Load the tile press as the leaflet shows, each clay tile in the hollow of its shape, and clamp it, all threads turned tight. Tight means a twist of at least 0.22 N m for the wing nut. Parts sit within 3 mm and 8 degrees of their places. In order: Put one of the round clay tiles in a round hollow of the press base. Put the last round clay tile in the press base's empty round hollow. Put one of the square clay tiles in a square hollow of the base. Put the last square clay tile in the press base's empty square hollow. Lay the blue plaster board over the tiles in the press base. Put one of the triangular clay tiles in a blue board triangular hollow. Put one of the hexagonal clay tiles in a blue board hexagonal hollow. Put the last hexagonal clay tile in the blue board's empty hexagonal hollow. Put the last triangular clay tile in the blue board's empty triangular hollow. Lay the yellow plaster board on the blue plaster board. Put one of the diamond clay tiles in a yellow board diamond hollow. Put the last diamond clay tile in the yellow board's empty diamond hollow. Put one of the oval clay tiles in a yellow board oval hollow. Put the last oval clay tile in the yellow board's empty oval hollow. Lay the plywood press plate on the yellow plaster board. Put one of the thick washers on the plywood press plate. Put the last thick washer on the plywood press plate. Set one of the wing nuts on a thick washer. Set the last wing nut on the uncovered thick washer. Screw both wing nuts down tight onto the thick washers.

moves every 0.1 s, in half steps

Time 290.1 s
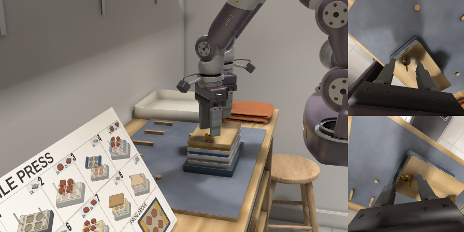C518 R537603572501600500536500407053e584496572 L525602533501600501462499592053e563496505

R516440523 L501440471
R530428542 L501428448
R540428556 L501428432
R542434559 L500436428
R533454547 L499454442
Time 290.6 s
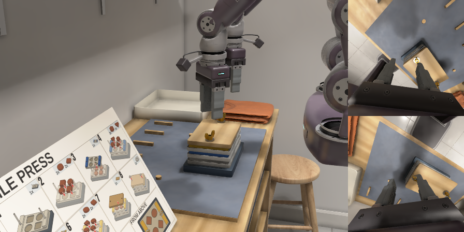C518 R545586584500600499536499407053e598487576 L524585519500600502462498592053e573487494

R521470532 L500470461
R510488514 L500486484
R503496503 L501496496
hold
hold
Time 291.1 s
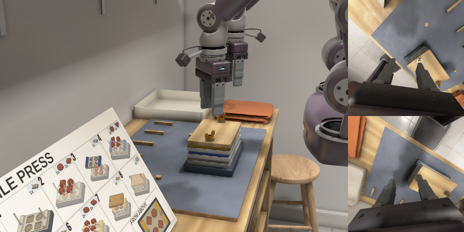C518 R546584587501600500536499407053e602486576 L524583515501600501462499593053e575486491

hold
hold
hold
hold
hold
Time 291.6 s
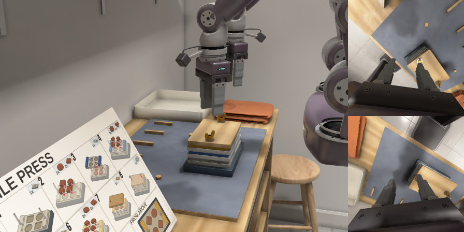C518 R546584586501600500536499407053e602486576 L524583515501600501462499593053e575486491

hold
